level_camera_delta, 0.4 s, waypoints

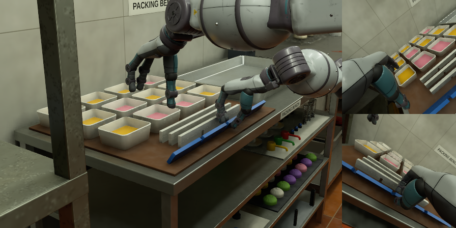R 174 436 1219, -21 97 15, -79 -26 56, 17, tips 21 39 153, 30 76 154, 6 77 154. L -45 301 1053, -10 99 9, 68 13 -72, 111, tips 21 8 153, 30 -123 155, 5 -124 154. Base. Camera 479, 0 32 95, 100 0 0

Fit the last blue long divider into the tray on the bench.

R500500500500500500493t500504500i500496500m500496500 L500501500500500500500 B500500500
